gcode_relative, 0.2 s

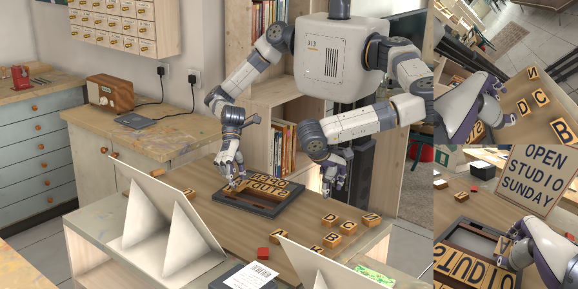R 517 -41 74, -6 37 -93, 98 18 1, 25, tips 14 20 124, 15 74 125, 6 45 63, -10 43 56, -22 42 51. L 452 265 128, 0 0 -100, 100 -1 0, 32, tips 15 -14 124, 15 -79 125, 6 -43 74, -10 -40 66, -22 -40 59. Base. Camera 1596 930 825, -65 -65 -39, -70 72 -2

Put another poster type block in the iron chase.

T1 G91 G1 X0.0 Y0.0 Z0.0 A0.0 B0.0 C0.0 S9.8
T2 G91 G1 X0.4 Y-3.4 Z-1.4 A0.0 B0.0 C-0.5 S32.7
